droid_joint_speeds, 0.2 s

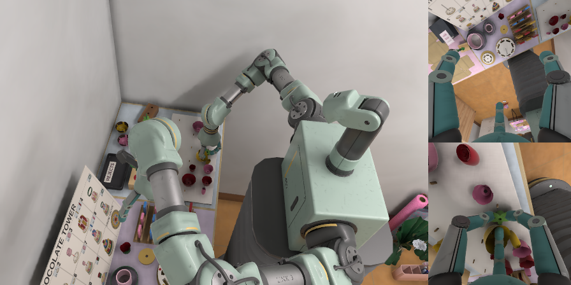R joints 36 75 -78 109 79 -67 -64, 311 -431 30, 1 0 -100, -56 83 0, 27, tips 0 -19 146, 17 10 146, -22 12 146. L joints 123 26 -94 96 -100 120 -60, 446 99 519, 0 0 -100, 0 -100 0, 142, tips 0 82 147, 71 -41 147, -71 -41 147. Torso joints 499. Base. Camera 381 515 1291, -6 -62 -78, -99 -4 11

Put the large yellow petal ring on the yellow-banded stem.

[0.01, 0.00, 0.00, 0.00, 0.01, -0.01, 0.00, 0.92, 0.000, 0.000, 0.000, 0.000, 0.000, 0.000, 0.000, 0.000, 0.000, 0.00, 0.00, 0.00, 0.00, 0.00, 0.00, 0.00, 0.00, 0.000, 0.000, 0.000, 0.000, 0.000, 0.000, 0.000, 0.000, 0.000, 0.000, 0.000, 0.000, 0.00]
